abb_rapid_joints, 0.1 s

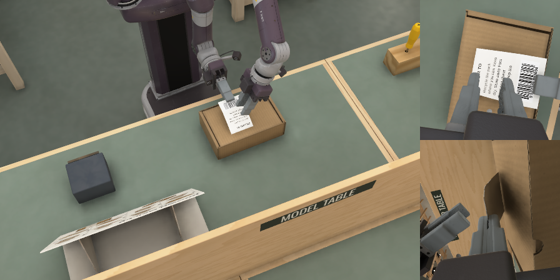R joints -41 44 60 79 42 -84 92, 494 -11 114, 99 -2 -14, -14 0 -99, 0. L joints -11 54 11 64 -148 -51 79, 573 0 159, 0 -41 -91, -100 2 -1, 26. Torso joints 733. Base. Camera 1353 -405 1380, -50 18 -85, 41 91 -4
T_ROB_R: MoveAbsJ [-40.9,44.3,59.6,78.7,42.1,-84.2,91.8], vmax, fine, tool0;
T_ROB_R: g_MoveTo 0.2;
T_ROB_L: MoveAbsJ [-10.7,54.0,10.8,63.9,-148.4,-50.8,79.5], vmax, fine, tool0;
T_ROB_L: g_MoveTo 25.9;
Set_torso [732.8];
Set_base [0.0,0.0,0.0];

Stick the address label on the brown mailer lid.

T_ROB_R: MoveAbsJ [-41.0,48.3,59.5,75.6,42.0,-84.7,92.3], vmax, fine, tool0;
T_ROB_R: g_MoveTo 0.0;
T_ROB_L: MoveAbsJ [-11.2,57.5,10.9,61.7,-147.9,-50.1,78.8], vmax, fine, tool0;
Set_base [0.1,0.0,0.0];
